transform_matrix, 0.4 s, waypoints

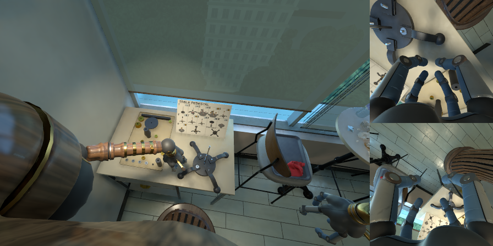R 304 -499 1284, 0 0 -100, 0 100 0, 80, tips 0 -50 179, 50 0 179, 0 50 179, -50 0 179. L 430 188 1011, 8 -10 -99, -98 -19 -7, 33, tips 0 27 179, 27 0 179, 0 -26 179, -27 0 179. Base. Camera 100 20 2052, 52 17 -84, 31 -95 0
right matrix: -1.000 0.001 -0.001 0.304 0.001 1.000 0.001 -0.499 0.001 0.001 -1.000 1.284; gripper: 0.080; thumb: 0.000 -0.050 0.179; index: 0.050 0.000 0.179; middle: 0.000 0.050 0.179; ring: -0.050 0.000 0.179
left matrix: 0.178 -0.980 0.085 0.430 -0.978 -0.186 -0.100 0.188 0.113 -0.065 -0.991 1.011; gripper: 0.033; thumb: 0.000 0.027 0.179; index: 0.027 0.000 0.179; middle: 0.000 -0.026 0.179; ring: -0.027 0.000 0.179
base: 0.000 0.000 0.000

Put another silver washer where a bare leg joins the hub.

right matrix: -1.000 0.001 -0.001 0.304 0.001 1.000 0.001 -0.500 0.001 0.001 -1.000 1.283; gripper: 0.079
left matrix: 0.478 -0.877 0.042 0.406 -0.876 -0.480 -0.053 0.338 0.067 -0.011 -0.998 1.021; gripper: 0.034; index: 0.026 0.000 0.179
